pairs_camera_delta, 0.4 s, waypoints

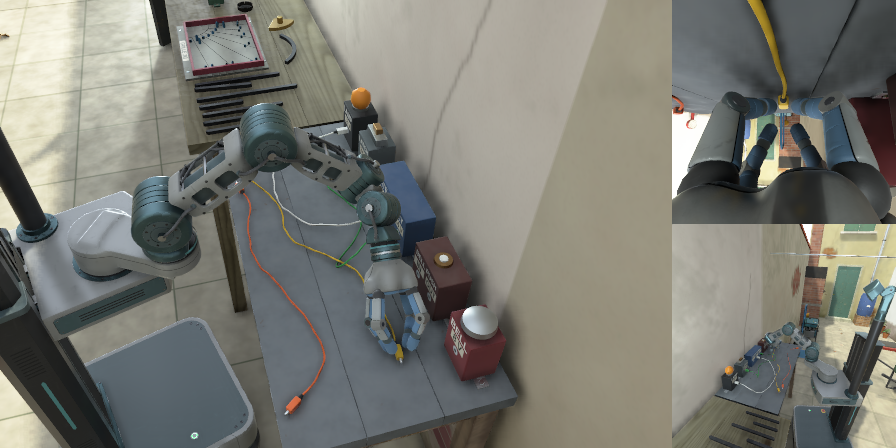R 122 228 1118, 14 99 -9, 77 -17 -61, 33, tips 0 -26 158, 26 0 158, 0 26 158, -26 0 157. Camera 990, 0 -70 -71

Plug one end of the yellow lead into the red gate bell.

position x=+0 y=+8 z=+7 rotation rx=+0.2 ry=-0.1 rz=+0.0 grip=-11 thumb thumb_x=+0 thumb_y=+2 thumb_z=+0 index index_x=-2 index_y=+0 index_z=+0 middle middle_x=+0 middle_y=-7 middle_z=+0 ring ring_x=+7 ring_y=+0 ring_z=+0
